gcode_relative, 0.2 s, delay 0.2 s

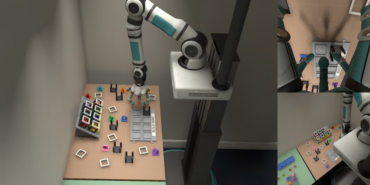R 331 -107 930, 0 0 -100, -62 78 0, 101, tips 0 -119 127, 111 -36 130, 21 29 147, 12 -17 93, -35 -12 147. Base. Camera 361 1299 2219, -1 -76 -65, -100 0 3

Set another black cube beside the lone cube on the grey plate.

G91 G1 X37.4 Y-30.5 Z1.3 A0.1 B0.1 C0.9 S101.1
